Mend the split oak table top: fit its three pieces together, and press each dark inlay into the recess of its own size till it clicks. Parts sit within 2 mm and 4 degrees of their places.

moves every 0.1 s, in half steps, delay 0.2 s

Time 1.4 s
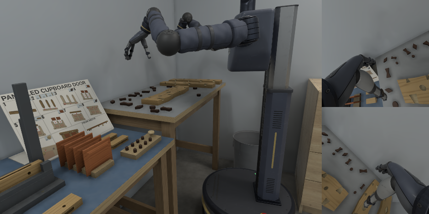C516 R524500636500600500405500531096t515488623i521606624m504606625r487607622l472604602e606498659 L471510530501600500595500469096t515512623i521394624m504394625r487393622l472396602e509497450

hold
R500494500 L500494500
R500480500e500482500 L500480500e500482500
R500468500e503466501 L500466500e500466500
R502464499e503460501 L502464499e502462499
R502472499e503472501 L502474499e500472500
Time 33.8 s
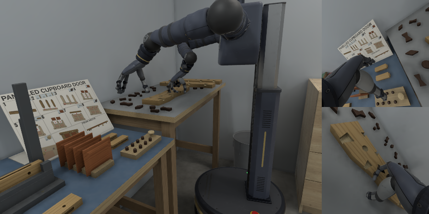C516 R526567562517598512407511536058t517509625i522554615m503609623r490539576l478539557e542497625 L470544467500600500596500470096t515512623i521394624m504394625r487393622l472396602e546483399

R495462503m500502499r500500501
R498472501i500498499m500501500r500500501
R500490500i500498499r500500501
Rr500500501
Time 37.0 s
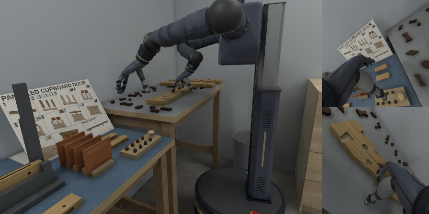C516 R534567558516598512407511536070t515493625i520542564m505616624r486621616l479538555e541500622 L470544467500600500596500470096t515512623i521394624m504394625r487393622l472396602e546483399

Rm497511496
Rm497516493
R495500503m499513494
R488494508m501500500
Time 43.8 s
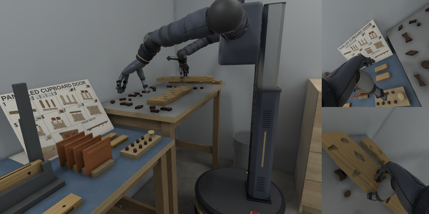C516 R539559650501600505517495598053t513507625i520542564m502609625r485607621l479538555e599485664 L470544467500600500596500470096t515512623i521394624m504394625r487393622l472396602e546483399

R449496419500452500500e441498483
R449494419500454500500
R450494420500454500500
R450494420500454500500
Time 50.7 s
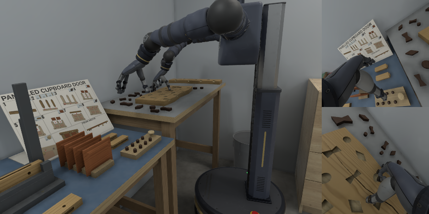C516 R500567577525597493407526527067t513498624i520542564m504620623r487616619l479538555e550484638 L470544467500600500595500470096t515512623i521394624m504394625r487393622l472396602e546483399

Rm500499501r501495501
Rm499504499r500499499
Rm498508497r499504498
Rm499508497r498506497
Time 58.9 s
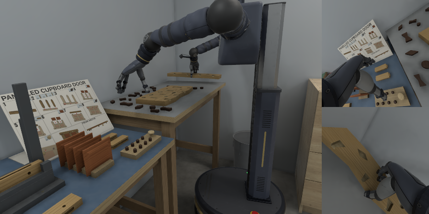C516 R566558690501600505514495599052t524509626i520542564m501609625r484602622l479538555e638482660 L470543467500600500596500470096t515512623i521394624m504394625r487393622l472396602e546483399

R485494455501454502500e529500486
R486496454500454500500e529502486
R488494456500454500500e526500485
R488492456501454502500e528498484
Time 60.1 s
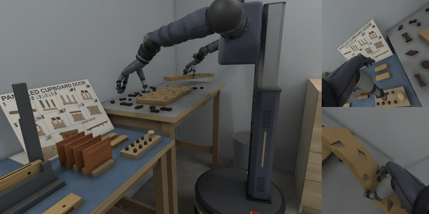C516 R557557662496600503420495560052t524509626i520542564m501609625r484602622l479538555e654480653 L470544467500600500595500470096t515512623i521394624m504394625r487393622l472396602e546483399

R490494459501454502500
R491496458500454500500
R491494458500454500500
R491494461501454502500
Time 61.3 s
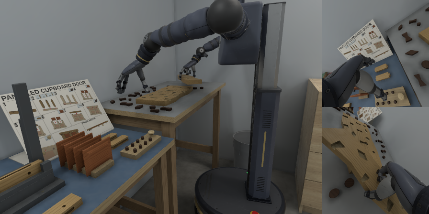C516 R552557635495600498409495459052t524509626i520542564m501609625r484602622l479538555e646475657 L470544467500600500596500470096t515512623i521394624m504394625r487393622l472396602e546483399

R494494458501454502500
R493494457500454500500
R495494456500454500500
R495496456498454501500
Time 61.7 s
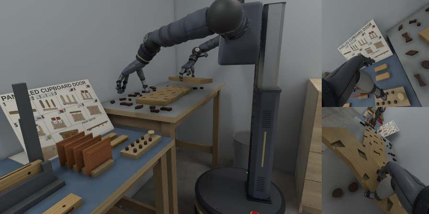C516 R550557626496600497429495430052t524509626i520542564m501609625r484602622l479538555e640479660 L470544467500600500596500470096t515512623i521394624m504394625r487393622l472396602e546483399

R495496456498454501500
R495494453500454500500
R495494453500454500500
R495494453498454501500
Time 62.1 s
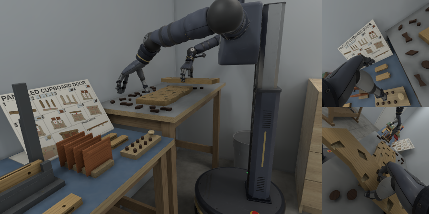C516 R549557616498600495458495410052t524509626i520542564m501609625r484602622l479538555e630483663 L470544467500600500596500470096t515512623i521394624m504394625r487393622l472396602e546483399

R495494453498454501500
R497494452498454501500e435514502
R496494450500454500500
R496494450500454500500
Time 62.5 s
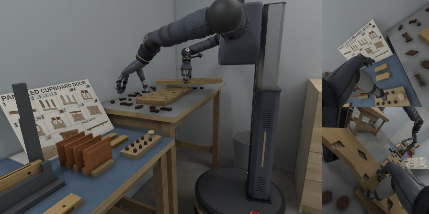C516 R548557606500600495492495400052t524509626i520542564m501609625r484602622l479538555e617488664 L470544467500600500596500470096t515512623i521394624m504394625r487393622l472396602e546483399

R498496449498456501500
R498494449498456501500
R498494449500454500500
R498494446500454500500
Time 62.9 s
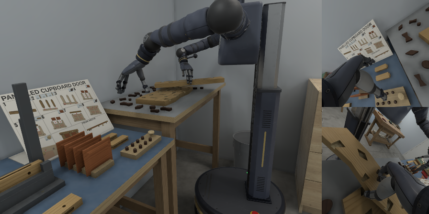C516 R547557595502600495527494404052t524509626i520542564m501609625r484602622l479538555e601492663 L470544467500600500596500470096t515512623i521394624m504394625r487393622l472396602e546483399

R497494445498454501500e418510473
R497494445498454501500e416508467
R499494443500454500500e417510461
R502496444500454500500e420512454
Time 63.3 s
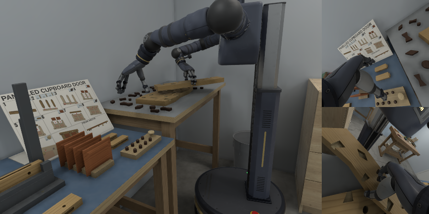C516 R546557583503600496559495419052t524509626i520542564m501609625r484602622l479538555e583496659 L470544467500600500596500470096t515512623i521394624m504394625r487393622l472396602e546483399

R500496442498456501500e423514448
R500496442498456501500e424512442
R502496441499454498500e423506438
R500502442499456498500
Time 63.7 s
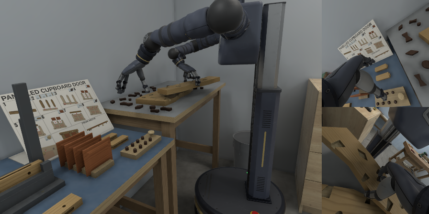C516 R546557570504600497583495445052t524509626i520542564m501609625r484602622l479538555e565498649 L470544467500600500596500470096t515512623i521394624m504394625r487393622l472396602e546483399

R501524454498466501500
R502546470498476501500
R501552487500488500500
R501542497
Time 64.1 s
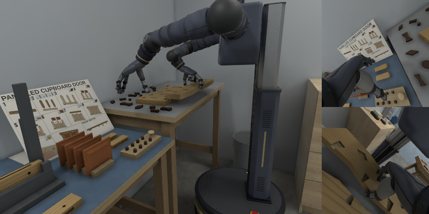C516 R546561559505600498596495471052t524509626i520542564m501609625r484602622l479538555e551502635 L470544466500600500596500470096t515512623i521394624m504394625r487393622l472396602e546483399

R501526502
R500512500
R502504499
R502500499
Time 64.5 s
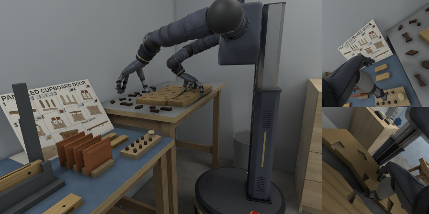C516 R546570559505600499597495475052t524509626i520542564m501609625r484602622l479538555e550507631 L470544467500600500596500470096t515512623i521394624m504394625r487393622l472396602e546483399

R500498500
hold
hold
hold
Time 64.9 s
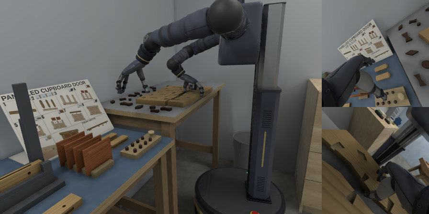C516 R546572559505600498597495475052t524508626i520542564m501609625r484602622l479538555e550508631 L470544467500600500596500470096t515512623i521394624m504394625r487393622l472396602e546483399

hold
hold
R503494501
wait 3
R501492497499494498500
R499492496499490498500
R498494494500490500500e487492487
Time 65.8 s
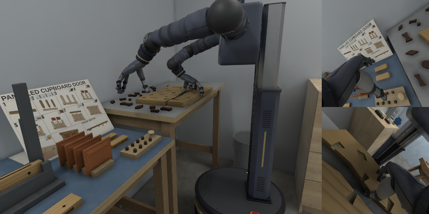C516 R546572559505600498597495474052t524509626i520542564m501609625r484602622l479538555e550508631 L470544467500600500596500470096t515512623i521394624m504394625r487393622l472396602e546483399

R499496496502490499500e487492487
R501496497
R502496499
hold
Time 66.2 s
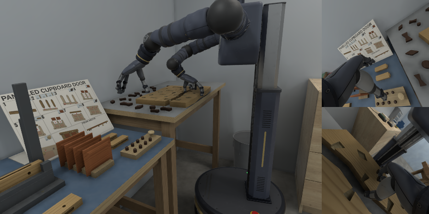C516 R546571558505600499598495482052t524509626i520542564m501609625r484602622l479538555e548507629 L470544467500600500596500470096t515512623i521394624m504394625r487393622l472396602e546483399

hold
Rt492490500m500514497r499511498
Rt490480497m500518494r499513497
Rt490474495m500522491r499515495
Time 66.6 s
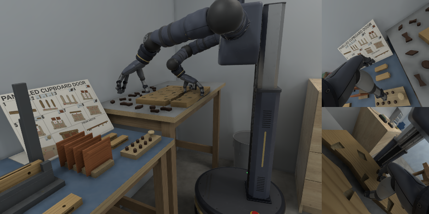C516 R546571558505600499598495483052t524508626i520542564m501609626r484602622l479538555e548507628 L470544467500600500596500470096t515512623i521394624m504394625r487393622l472396602e546483399

R500504500t495485497m500508497r500507498
Rt498504501m501496502r502498501
Rt499512502m502491504r503494502
Rt499511502m502493503
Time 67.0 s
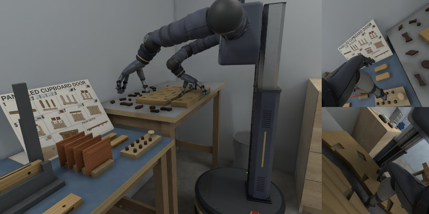C516 R546571557506600499598494483084t513486622i520542564m501629619r484617618l479538555e548507628 L470544467500600500596500470096t515512623i521394624m504394625r487393622l472396602e546483399

hold
Rr501499501
Rt500501500
hold
hold
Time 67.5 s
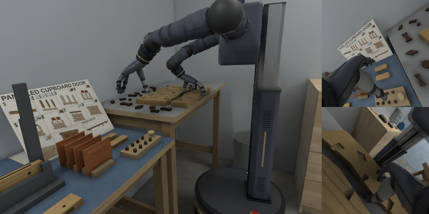C516 R546571557506600499598494483067t512499625i520542564m503620623r487611620l479538555e548507628 L470544467500600500596500470096t515512623i521394624m504394625r487393622l472396602e546483399

R507490500503500519500
R509480499506500539500
R509478499506500542500
R506482501506500534500
R491490508504500521500
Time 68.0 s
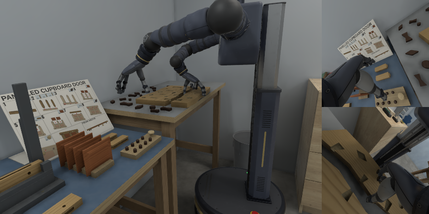C516 R547569557491600502598509483067t512499625i520542564m503620623r487611621l479538555e548504630 L470544467500600500596500470096t515512623i521394624m504394625r487393622l472396602e546483399

R477496513
R474500515
R474500515m502497501r501496501
R483500511m502494501r502493502
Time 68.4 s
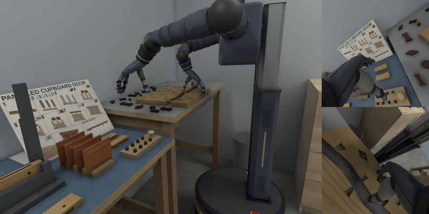C516 R545567559474597504595526483068t512499625i520542564m503622622r486614619l479538555e548501632 L470544467500600500596500470096t515512623i521394624m504394625r487393622l472396602e546483399

Rm503492502r502490503
Rm502492502r502489503
Rr502490502
Rm500497501r501493502
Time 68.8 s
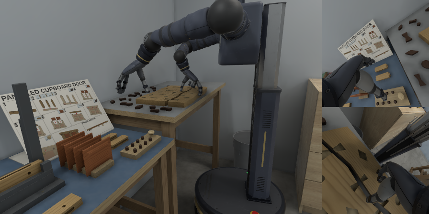C516 R542567561475597504595526483066t512499625i520542564m505619623r487611620l479538555e549500633 L470544467500600500596500470096t515512623i521394624m504394625r487393622l472396602e546483399

Rm498502500r499498501
Rm497507499r498504500
Rm498505499r497508498
Rm500502499r498509497
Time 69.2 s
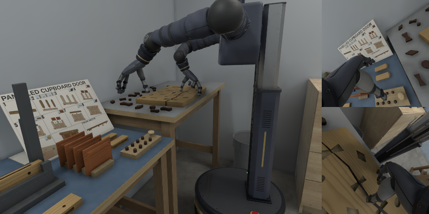C516 R541567561474597505595526483064t512499625i520542564m505616624r488606622l479538555e549500633 L470544467500600500596500470096t515512623i521394624m504394625r487393622l472396602e546483399

R494500502r500503499
R489500505r501498500
R490500507e498490501
R492500505
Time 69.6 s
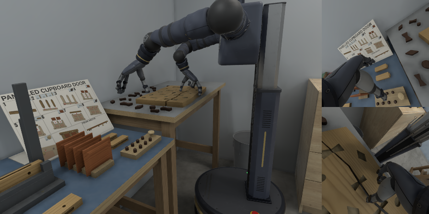C516 R541567561475597505595526483067t512499625i520542564m504620623r486615619l479538555e549500633 L470544467500600500596500470096t515512623i521394624m504394625r487393622l472396602e546483399

Rm501498501r502497501
Rm502496502r502494502
Rm502495502r503492503
Rm502494502r502491503
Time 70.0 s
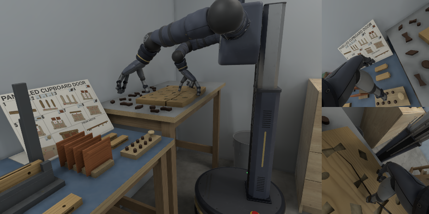C516 R539567562475597504595526483067t512499625i520542564m503622622r486613619l479538555e549499633 L470544467500600500596500470096t515512623i521394624m504394625r487393622l472396602e546483399

Rr502491503
Rm500497501r501493503
Rm499499500r500496502
Rm498502499r499499500
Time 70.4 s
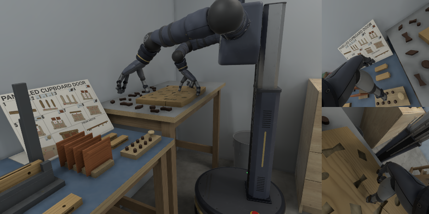C516 R539567562475597504595526483065t512499625i520542564m505618624r488609621l479538555e549499633 L470544467500600500596500470096t515512623i521394624m504394625r487393622l472396602e546483399

R498498501500500500500m498505498r498501499
R502488499498500494500r498503497
R505476497497500485500m500501500r498504497
R500468500495500474500r500502499
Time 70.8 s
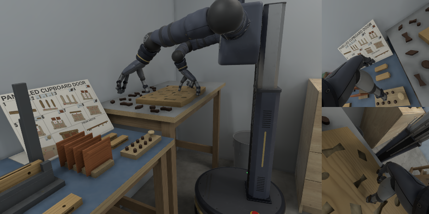C516 R539566562476597504595525483067t512499625i520542564m503621623r487610621l479538555e549499633 L470544467500600500595500470096t515512623i521394624m504394625r487393622l472396602e546483399

R491466504495500470500r501500501
R491474504497500473500m501499500
R494482502498500482500r501499501
R497492499499500491500
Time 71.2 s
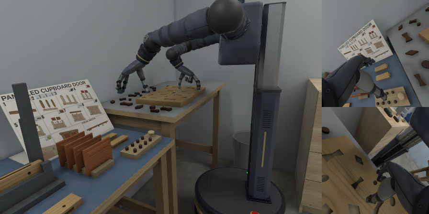C516 R539560562494600501598506483067t512499625i520542564m503621623r486612620l479538555e548498633 L470544467500600500596500470096t515512623i521394624m504394625r487393622l472396602e546483399

R500498500
hold
hold
hold
hold
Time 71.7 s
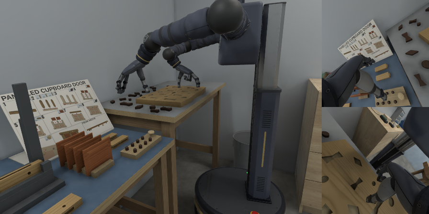C516 R539558562500600500598500483066t512499625i520542564m504620623r487611620l479538555e547498631 L470544467500600500596500470096t515512623i521394624m504394625r487393622l472396602e546483399

hold
R498500501
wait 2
Rt503501500i500499502m501495502r500495501l500500501
Rt503492500i500498530m502485503r501449493l500500504
Rt503490499i502517555m502488502r503429461
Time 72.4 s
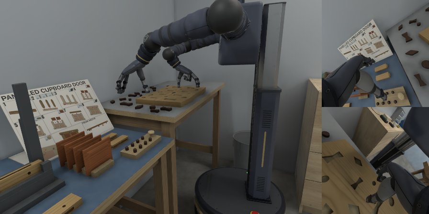C516 R538558562500600500598500483066t512499625i520542564m504620623r487611620l479538555e547498631 L470544467500600500596500470096t515512623i521394624m504394625r487393622l472396602e546483399

Rt501490499i504555555r503446445l500501503
Ri503561529r502482457
hold
Ri500516498r500501496
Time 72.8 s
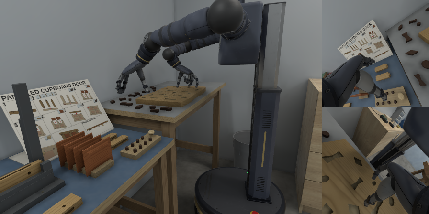C516 R538558562500600500598500483087t515489623i523575627m506607625r490540576l479539559e547498631 L470544467500600500596500470096t515512623i521394624m504394625r487393622l472396602e546483399

Ri500507498r500500498
Ri500505498
Rr500500499
hold
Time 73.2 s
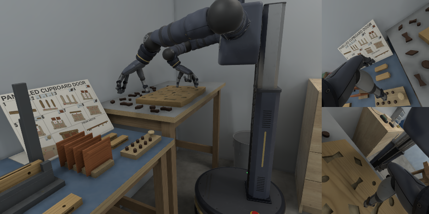C516 R538558562500600500598500483096t516488623i523603625m506607625r490540567l479539559e547498631 L470544467500600500596500470096t515512623i521394624m504394625r487393622l472396602e546483399

Ri500500501
R501500502t499506501i500496501m500497500
R500500519t499516501i500484501m500489500
R500502543500502500500t500516501m500488500
R497502572498504501500t500513500i500488500m500488500
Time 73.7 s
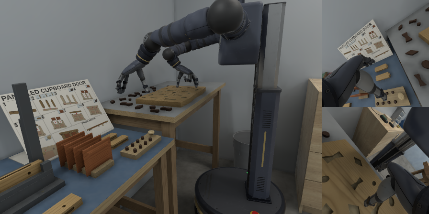C516 R538558563500600500598500483096t515492624i523602625m506605625r490540566l479539559e547498631 L470544467500600500596500470096t515512623i521394624m504394625r487393622l472396602e546483399

R497502593500504500500t500512500i500488500m500488500e550480558
R496502603500504500500t500508500i500494500m500488500
R495502601500506500500t500506500i500495500m500489500
R494502600500506500500i500497500m500495500
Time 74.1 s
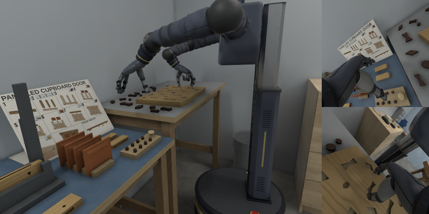C516 R538559579500600500598500480060t515510624i523583625m506588625r490540566l479539559e555496641 L470544467500600500595500470096t515512623i521394624m504394625r487393622l472396602e546483399

R494502600500504500500t500503500i500498500m500499500
R495502601502504499500t501517498i500491499m500493498r500500498l500500499e548482533
R495502601502506499500t500504500i500498500m500497500r500500499l499500500
R495504601t500496500i500502500m500500501r500500501l500500501
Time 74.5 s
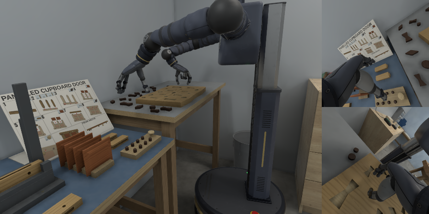C516 R536559602500600499597500476049t515515624i523579625m506581625r490540566l479539559e568494652 L470544467500600500596500470096t515512623i521394624m504394625r487393622l472396602e546483399

R496508600503504501500m500503501r500500501
R497524593503506501500
R496542582500504500500
R497548554500502500500
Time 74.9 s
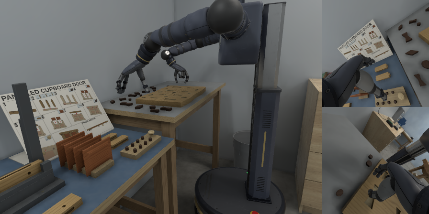C516 R535561624500600500596500472048t515516624i523579625m506579625r490540566l479539560e577491657 L470544467500600500596500470096t515512623i521394624m504394625r487393622l472396602e546483399

R498544523e495510496
R497530499
R496514491
R497504492
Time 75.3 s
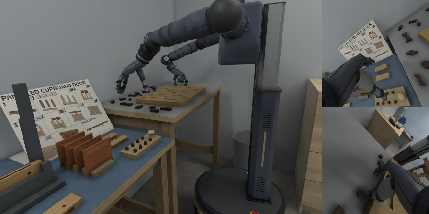C516 R535570634500600499596500470049t515515624i523580625m506579625r490540566l479539560e579494657 L470543467500600500596500470096t515512623i521394624m504394625r487393622l472396602e546483399

hold
hold
R498500497
R497500492
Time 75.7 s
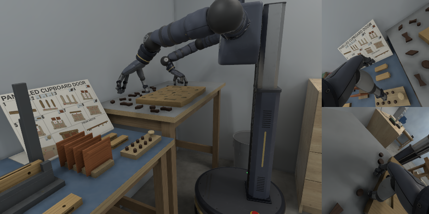C516 R534571633500600500596500471049t515515624i523580625m506579625r490540566l479539560e578495657 L470544467500600500596500470096t515512623i521394624m504394625r487393622l472396602e546483399

hold
hold
hold
R499500498
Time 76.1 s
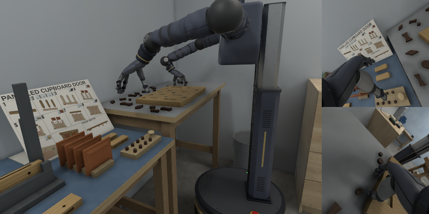C516 R534572632500600500596500471049t515515624i523580625m506579625r490540566l479539560e577495656 L470544467500600500595500470096t515512623i521394624m504394625r487393622l472396602e546483399

hold
hold
Rt499499501
hold
hold
R499500498
Rt498499500
hold
R499500498
Rt498499499
hold
Rt497499499
R498498497
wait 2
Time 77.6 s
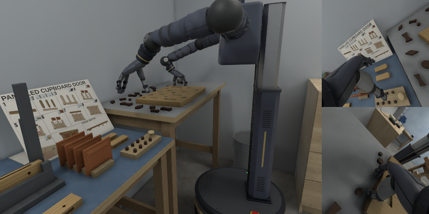C516 R534572632500600500595500470049t516515624i523580625m506579625r490540566l479539560e577495656 L470544467500600500595500470096t515512623i521394624m504394625r487393622l472396602e546483399

R499500498t497499500
hold
Rt497499500
hold
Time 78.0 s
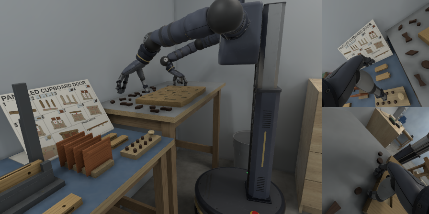C516 R533572631500600500595500470050t515514624i523580625m506579625r490540566l479539560e577495656 L470544467500600500596500470096t515512623i521394624m504394625r487393622l472396602e546483399

hold
hold
hold
R504496507
R508488512t499500500
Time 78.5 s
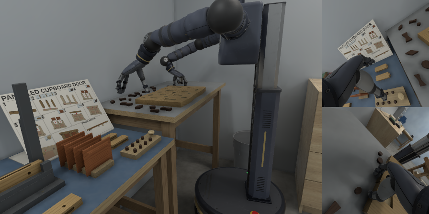C516 R533572631500600500596500470050t514514624i523580625m506579625r490540566l479539560e577495656 L470544467500600500596500470096t515512623i521394624m504394625r487393622l472396602e546483399

R505462508t501500500
R499440498500502500500t502500500
R480450465499508496500
R462474431497514492500e449498476
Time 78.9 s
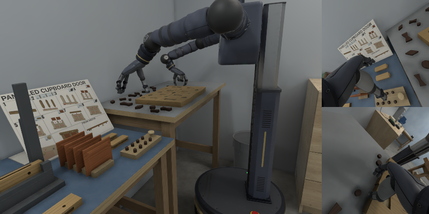C516 R534566633500600500595500470051t513514624i523580625m506579625r490540566l479539560e579493657 L470544467500600500596500470096t515512623i521394624m504394625r487393622l472396602e546483399

R452490416496518491500e438506467
R451496415496520491500e440512463
R455500413495520492500e443514461
R456500414496520493500
